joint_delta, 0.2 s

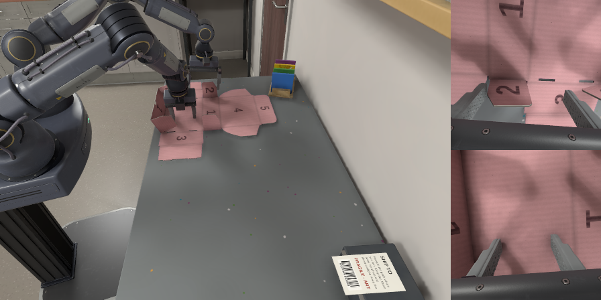R joints -13 72 20 80 -47 37 -17, 499 102 17, 6 24 -97, 97 -24 0, 70. L joints 4 65 3 56 -27 67 -93, 612 223 61, -10 3 -99, -96 25 10, 110. Torso joints 576. Base. Camera 397 -809 629, 21 72 -66, 95 -30 -3

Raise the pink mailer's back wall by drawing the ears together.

R499513491499495491504499 L499467500540501500505499 T499 B500500500
